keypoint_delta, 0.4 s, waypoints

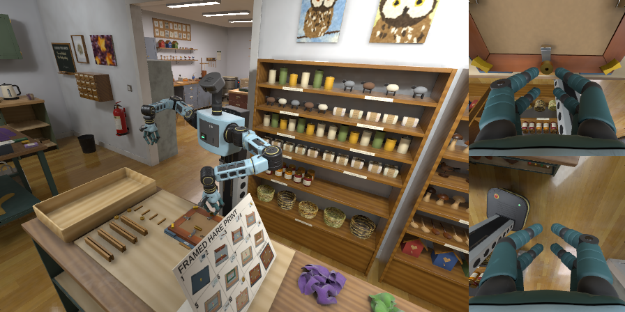R -546 574 1414, 0 100 0, -91 0 41, 12, tips 18 -14 131, 19 14 131, -19 14 131, -19 -14 131. L -77 714 886, 11 98 18, -86 0 51, 23, tips 19 20 131, 19 -20 131, -19 -19 131, -19 19 131. Base. Camera 787, 2 42 91, 100 -4 0

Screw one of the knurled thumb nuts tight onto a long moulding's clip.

R500500500496500502504499498i500500500m500500500r500500500 L508500500453500455443499542t500500500i500500500m500500500r500500500 B500500500
